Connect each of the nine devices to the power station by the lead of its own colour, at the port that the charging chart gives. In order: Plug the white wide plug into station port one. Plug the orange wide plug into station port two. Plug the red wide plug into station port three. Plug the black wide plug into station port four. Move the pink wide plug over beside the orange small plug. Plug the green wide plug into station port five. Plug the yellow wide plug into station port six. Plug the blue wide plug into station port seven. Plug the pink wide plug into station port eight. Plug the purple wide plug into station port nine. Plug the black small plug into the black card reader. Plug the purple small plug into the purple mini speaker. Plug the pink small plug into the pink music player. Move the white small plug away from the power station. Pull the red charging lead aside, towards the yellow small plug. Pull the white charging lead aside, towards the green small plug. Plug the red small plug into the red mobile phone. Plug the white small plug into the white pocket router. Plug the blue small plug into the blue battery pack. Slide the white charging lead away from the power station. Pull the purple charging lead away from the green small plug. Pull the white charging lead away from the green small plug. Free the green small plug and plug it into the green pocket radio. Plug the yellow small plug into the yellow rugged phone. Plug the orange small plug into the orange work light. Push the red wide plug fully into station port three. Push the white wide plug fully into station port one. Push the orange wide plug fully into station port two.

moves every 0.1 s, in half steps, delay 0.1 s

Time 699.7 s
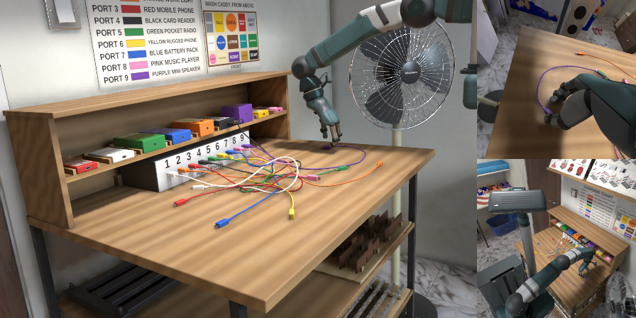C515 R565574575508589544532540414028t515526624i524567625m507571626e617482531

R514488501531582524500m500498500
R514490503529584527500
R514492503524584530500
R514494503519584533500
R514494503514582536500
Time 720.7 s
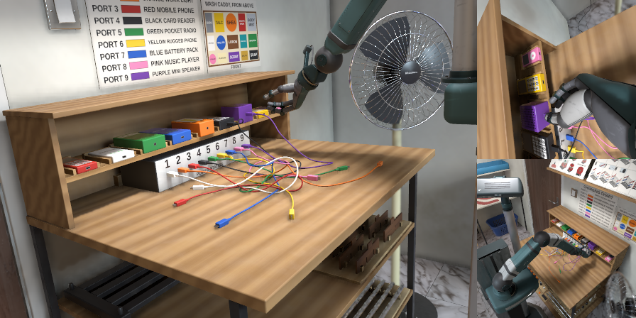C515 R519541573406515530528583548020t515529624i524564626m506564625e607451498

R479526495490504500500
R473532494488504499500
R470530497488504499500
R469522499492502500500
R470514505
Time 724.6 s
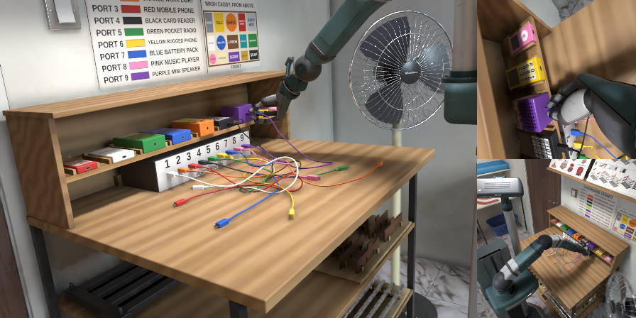C515 R506549574406518530529588538000t515538623i525548624m507555625e600463500

R487498511i494491496m498483491
R485498513m498483491
R484500508i497488494
Rt506529485i498487493m502484492
hold
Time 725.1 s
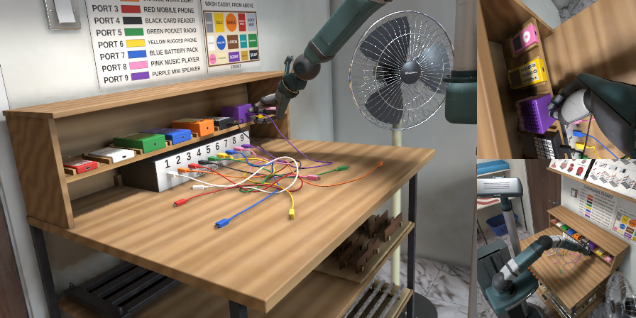C515 R506549575407519530530588537000t514539623i523546624m505556625e600464500

hold
hold
hold
R493504496t507528487i499488495
R500504490t507526488i499490495m499484491
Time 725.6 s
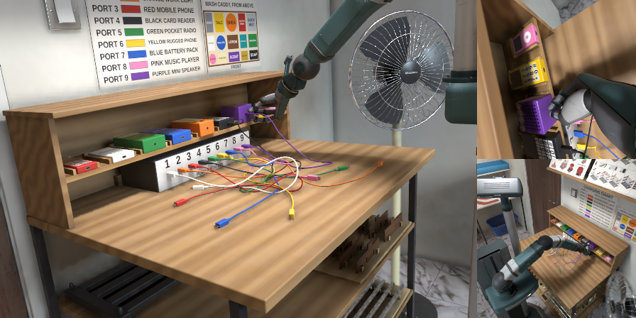C515 R506549576407518531529588537000t512540623i520547624m506557626e600463500

R501504488t507524490m499484492
Rt506522490i500490495
Rt506521491m504485492
Ri501490496
Rt502519492i497492497
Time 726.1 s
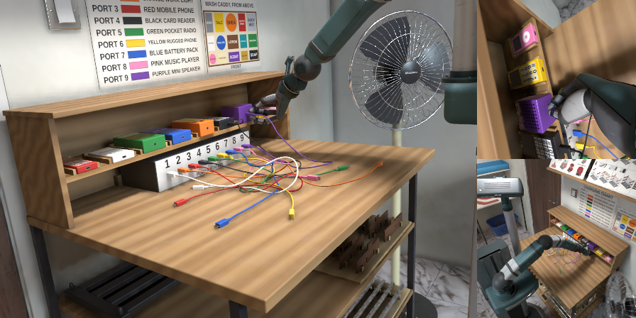C515 R506549575406518530529588538000t514541623i523546624m503557626e600463500

R498500500i496493497
R493500503t500519492m497485492
R491502504t500513495i498495497m498490495
R494502501t501503499i500499500m500498499
R496502499t502498500i501502500m502502500
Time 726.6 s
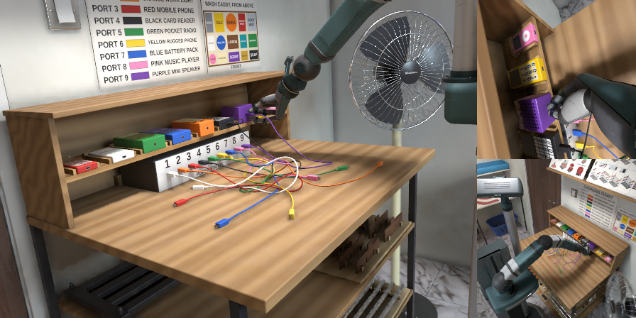C515 R506549575406518530529588538000t514540623i523547624m506557626e600463500

Rt502496500i501504500m501504500
Rt501492500i501512500m501507499
R498502500i502516500m500507499
Rt500494501i501519499m499504499
Ri500511500m499500500
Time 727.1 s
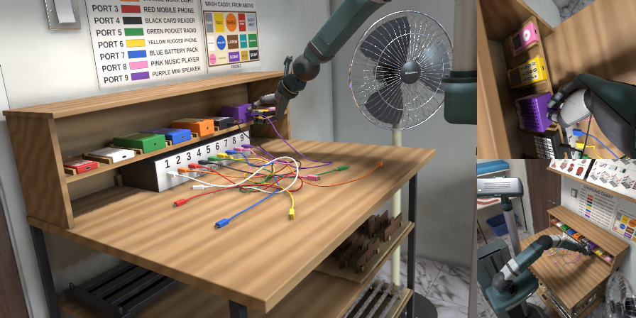C515 R505549575406518530529588538015t516532623i524559624m508566626e600463500

R504500499i499504501
R511498496i500499502m499499500
R520496494i500498501
R531490491500502500500
R540484489
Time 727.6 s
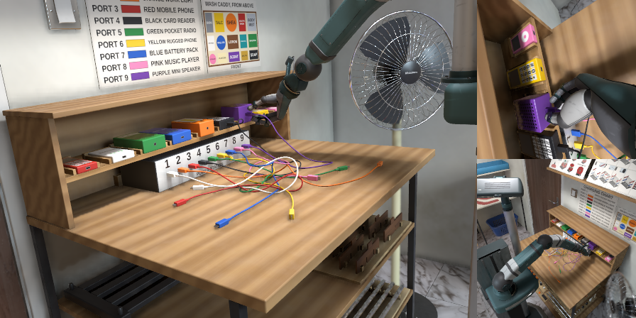C515 R507549574406518530529588538020t515530624i524565625m506565625e601461500

R545476490500504500500
R545470492
R538472495500504500500
R525478498
R513490499
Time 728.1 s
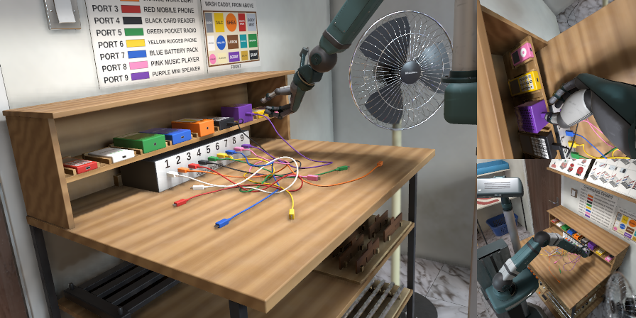C515 R519542572407518533530588537020t515530624i524565625m506565625e607450497

hold
hold
hold
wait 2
R518504527500504500500
R535508551500510500500
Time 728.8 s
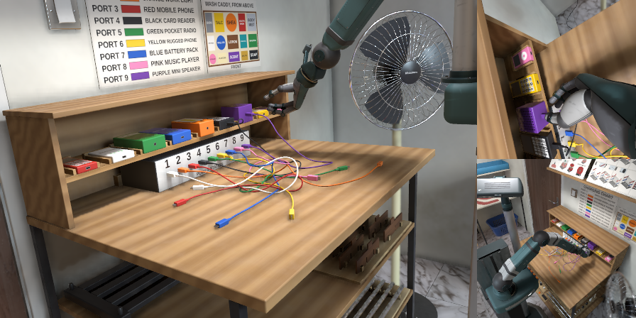C515 R520542572408518534531588537020t515530624i524565625m506565625e608450498

R545510564500512500500
R546508566500512500500
R546508566500512500500
R543508561500512500500
R530504540
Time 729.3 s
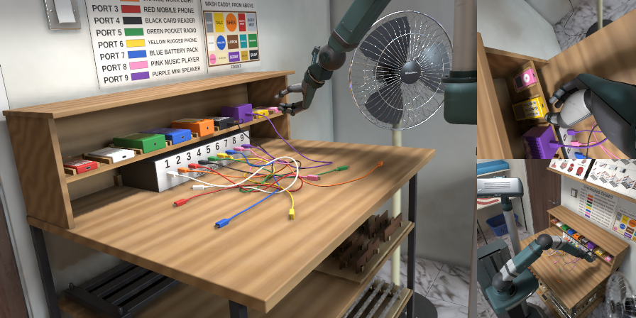C515 R531544589412518543535588533020t515530624i524565625m506565625e612454505

hold
hold
hold
R486498474500496500500t500497500i500502500m500502500
R470494446500492500500
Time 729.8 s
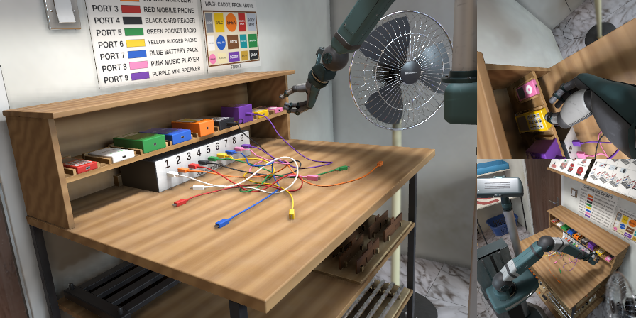C515 R533545592413519545535588532020t515530624i524565625m506565625e612453505

R459488429500488500500m500501500
R459488429500488500500t500499500
R461492431500488500500
R460492435500488500500
R467500457500492500500
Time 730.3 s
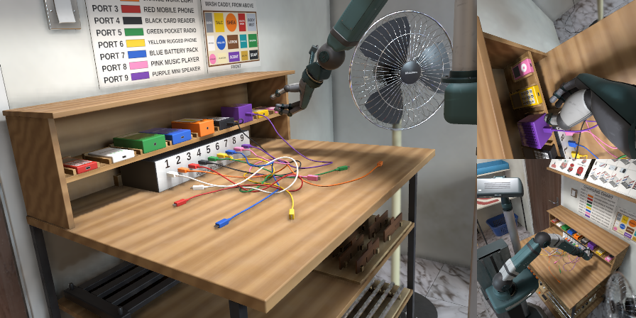C515 R523542575408518536532588536024t515527624i524567625m506566625e609449498

R473510483500496500500
R470522497500496500500
R465528502
R464526504500498500500
R468520507500498500500
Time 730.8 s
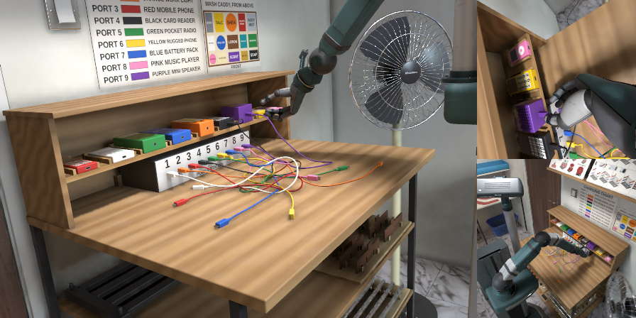C515 R515547571407519532530588537024t515527624i524567625m506566625e604455498

R470512507500498500500
R471506508
R476502507
R482502506
R491500504500500500500
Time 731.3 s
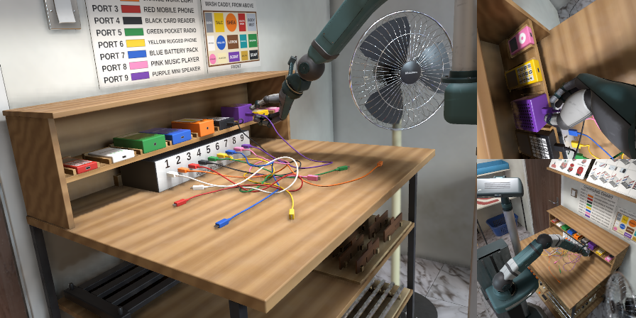C515 R507549573406519530529588537024t515527624i524567625m506566625e601461499

hold
hold
Rt500505500i500495500m500495500
hold
Ri500495500m500495500
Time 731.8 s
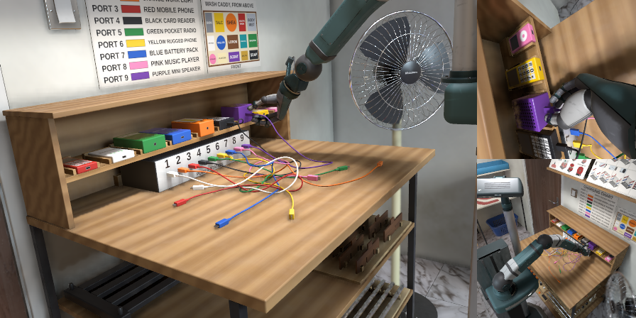C515 R507549573406519530530588537018t515530624i524563626m506563626e601462500

Rt500504500i500494500m500495500
Rt500504500i500495500m500495500
Rt500504500i500494500m500495500
Rt500504500i500494500m500494500
Rt500504500i500494500m500500499
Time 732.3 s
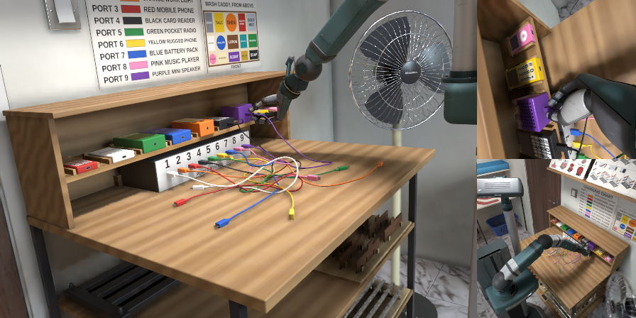C515 R507549574406519530530588537006t516535624i524556626m506557626e601462500

Rt500501500m500498499
Rt500506498i499497499m500496498
Rt501511496i498496497m500492497
Rt501512495i498496497
Rt501512496i499495498m499491497
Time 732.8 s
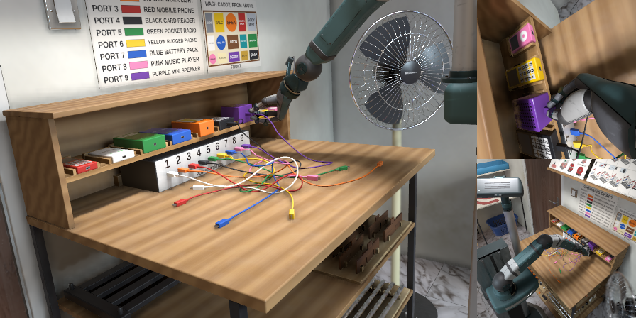C515 R507549574406519530529588537001t516538624i524552625m507556626e601462500

Rm499491496
hold
hold
R496498501t500514495i498496498m499490495
R491498504t501522491i497492496m499487493
R488498507t502525489i497491496m498485492
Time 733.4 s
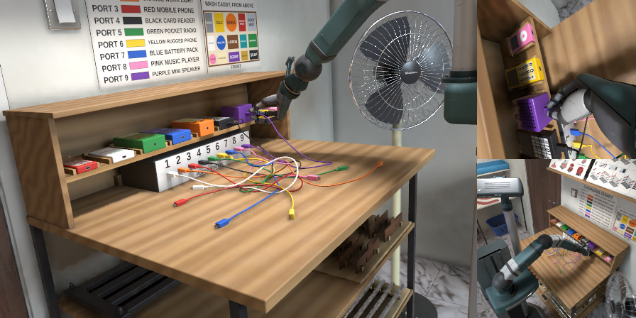C515 R507549574407519530530588537000t516538624i524551625m507555626e601462500

R486498507t503528487i497489495m498484491
R484498507502498500500t504531484i497488494m499482490
R483498504t505531484i497487494m501481490
R483498504
R482498506i497486493m499482490
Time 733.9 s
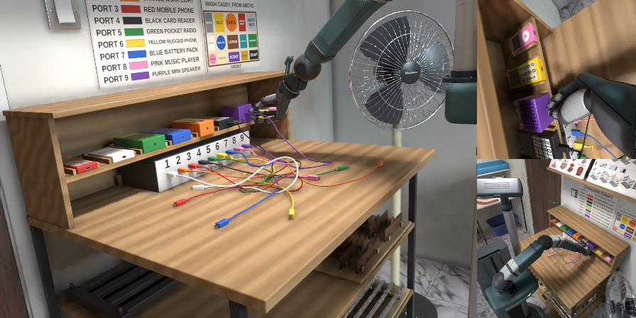C515 R506549574406519530530588538000t515540623i523550624m506556626e600463500

R484498507
R484500507
R482502498
R481502495
hold
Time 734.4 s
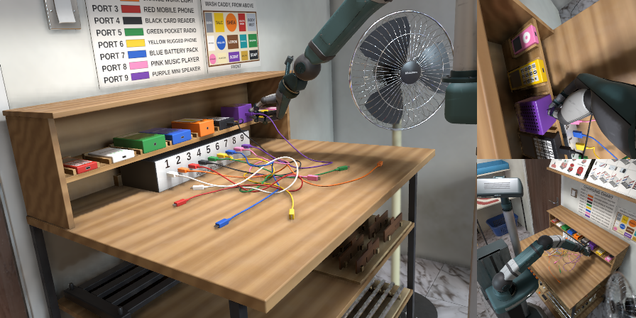C515 R506549576407518530530588537000t515540623i519550624m507556626e600463500

R481500495
hold
R482500496
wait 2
R476502490
R470502487500496500500
R470500489
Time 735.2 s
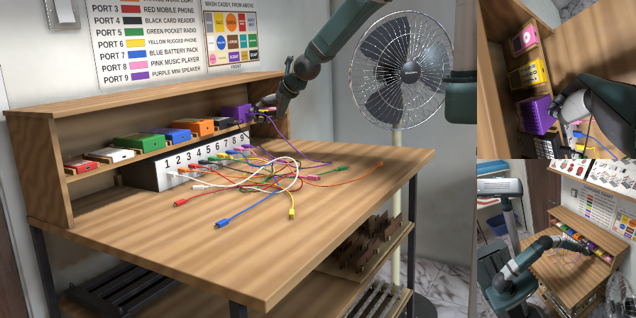C515 R506549576407518530529588537000t515540623i519550624m507556626e600463500

hold
hold
R473502492
R471504491
hold
hold
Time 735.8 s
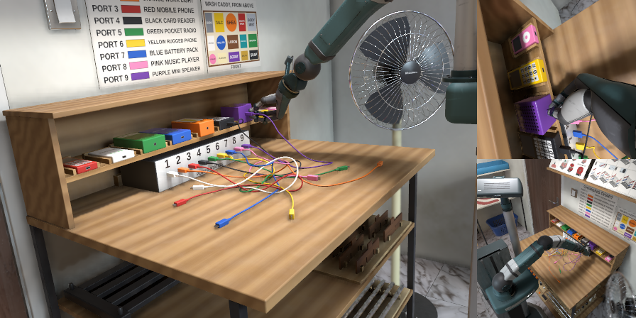C515 R506549576407519530530588537000t515540623i519550624m507556626e600464500

R471502491
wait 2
R477502493500498500500
R485502494
R490502498500500500500
R494502499
R495502497
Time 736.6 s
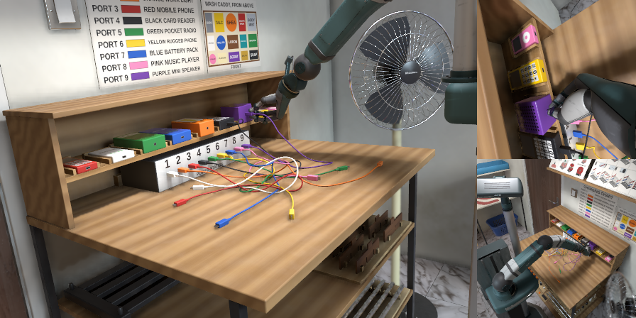C515 R506549576407519531530588537000t515540623i519550624m507556626e600463500

R497502497
hold
R494500499
hold
hold
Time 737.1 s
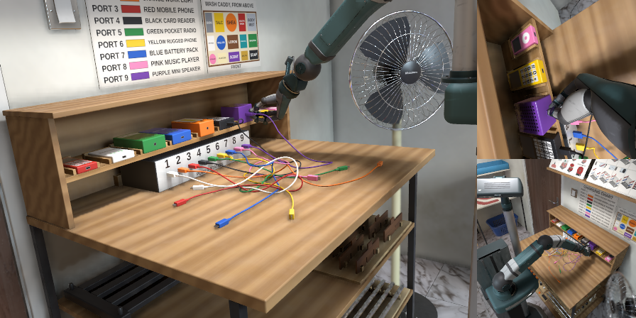C515 R507549576407519531530588537000t515540623i518550624m507556626e601463501

hold
R496500499500500500500t502518493i502492497m499489495
R498500500t500502500i500499500m500499500
R498500500t500498500i499502500m500502500
Rt499496499i498505500m500504499
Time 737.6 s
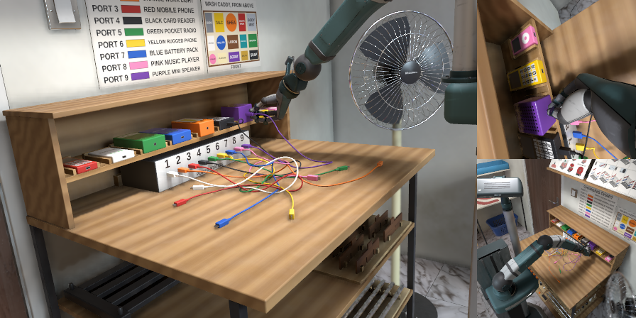C515 R507549576407519531530588537000t516539624i520549624m507557626e601463500

Rt499492500i499512501m500508499
Rt499490500i501514501m500508499
Rt500493501i503512501m499505499
Rt500497501i503506501m499500500
Ri503502501m500498500
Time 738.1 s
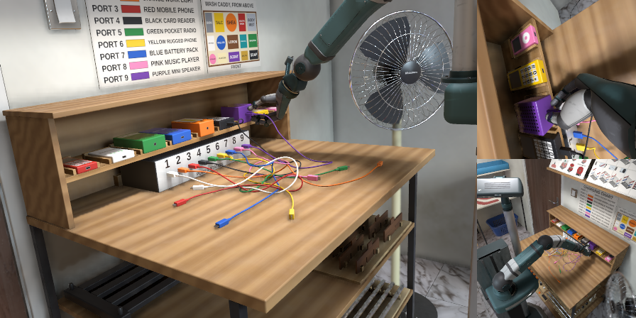C515 R506549576407519531530588537021t515529624i520564625m506566625e601463501

R502500499i503500500
R509498496i502500500
R516496493
R529492490500502500500
R538488488
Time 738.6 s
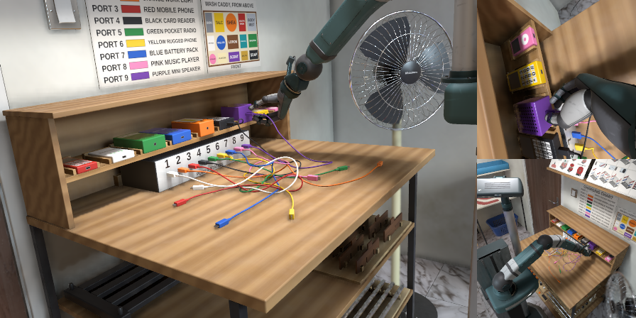C515 R509549575407519531530588537020t515529624i523565625m507564625e602460500

R545476490500504500500
R547470492
R540470495500504500500
R528478496
R515488499
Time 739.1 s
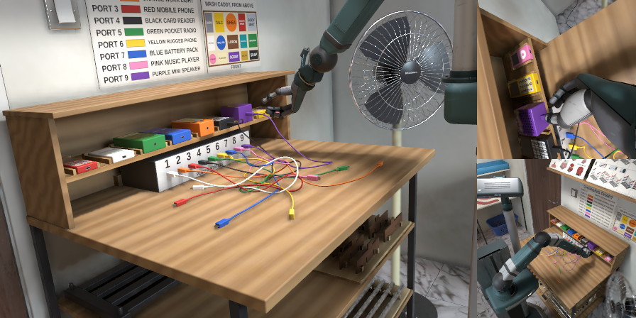C515 R520543573408518534531588536020t515529624i523565625m507564625e608450498

hold
hold
hold
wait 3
R515500522500504500500
R531502544500508500500
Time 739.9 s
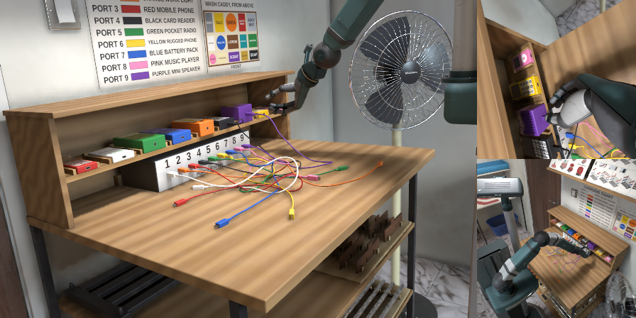C515 R521542573408519534531588536020t515529624i523565625m507564625e609450498

R538504556500510500500
R536502556500510500500
R538502556500510500500
R537502552500510500500
R525502535
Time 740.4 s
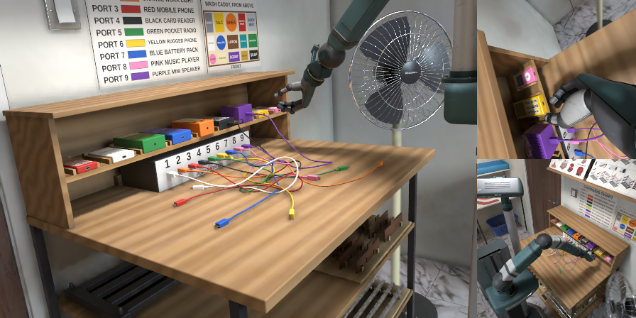C515 R530542588411519542535588533020t515529624i523565625m507564625e612452504

hold
R503498503
hold
hold
hold
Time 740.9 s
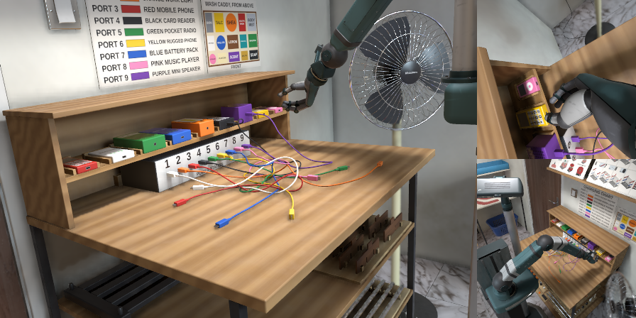C515 R533543591412519544535588533020t515529624i523565625m507564625e612452505

hold
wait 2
R510500492t500496500i500504500m500504500
R518500484500502500500
R525500481
R523500483
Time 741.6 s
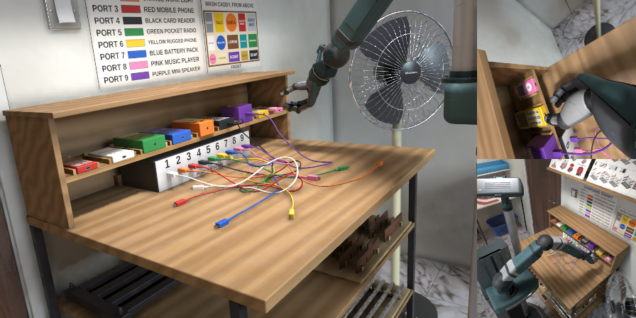C515 R535543589412519544535588532027t515526624i523568625m507568625e614450504

R513500489
R505500495
hold
hold
B499500500
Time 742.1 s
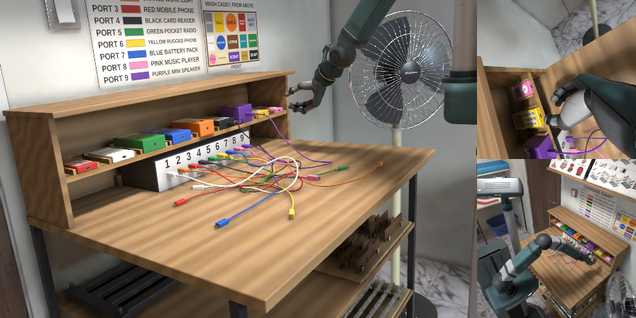C515 R538543587413519545535588532028t515525624i523568625m507568625e614449503

B493500500
B483500500
B470500500
B458500500
R499498498 B447500501
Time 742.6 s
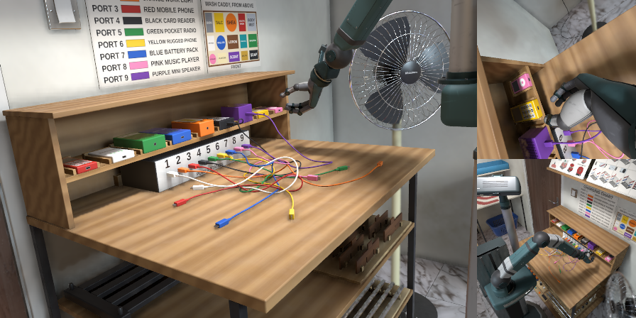C515 R531543578412519545535588532028t515525624i523568625m507568625e607449494

B440500501
B435500500
B433500500
B434500500
B438500500
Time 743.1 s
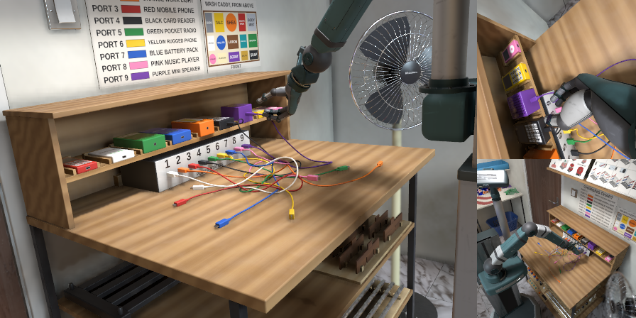C515 R512543554412519545535588532028t515525624i523568625m507568625e591449473

B443500500
B451500500
B462500500
B474500500
B486500500
